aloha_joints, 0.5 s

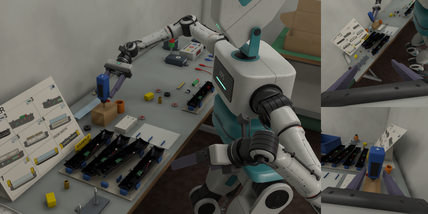R joints 101 80 -119 89 -21 39 -84, 552 -345 137, 56 68 -48, 77 -64 0, 64. L joints -21 68 62 112 119 -97 117, 351 381 287, 41 -62 -67, -91 -24 -34, 128. Torso joints 326. Base. Camera 641 1219 1009, -18 -84 -52, -98 20 3
[-0.367, 1.192, 1.090, 1.959, 2.084, -1.701, 2.044, 1.00, 1.768, 1.391, -2.082, 1.561, -0.375, 0.689, -1.460, 0.50, 0.326, 0.000, 0.000, 0.000]

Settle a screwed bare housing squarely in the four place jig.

[-0.368, 1.193, 1.089, 1.958, 2.084, -1.701, 2.043, 1.00, 1.921, 1.575, -2.036, 1.580, -0.682, 0.944, -1.230, 0.50, 0.326, 0.000, 0.000, 0.000]
